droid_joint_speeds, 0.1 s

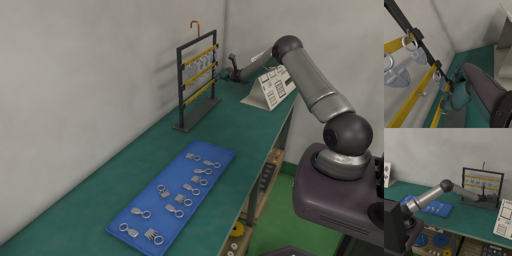R joints 46 67 0 58 -14 -17 83, 675 -561 953, 90 -4 -44, -2 -100 5, 22, tips 16 21 106, 17 73 107, 7 44 74, -10 40 66, -21 39 60. Torso joints 675. Base. Camera 148 719 1496, 40 -74 -54, -89 -46 -1

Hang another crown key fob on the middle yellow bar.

[0.42, -0.15, 0.40, 0.46, -1.38, -0.58, 0.01, 0.76, 0.000, 0.000, 0.000, 0.000, 0.000, 0.000, 0.000, 0.000, 0.000, 0.000, 0.000, 0.000, 0.000, 0.000, 0.000, 0.000, 0.000, 0.000, 0.00]
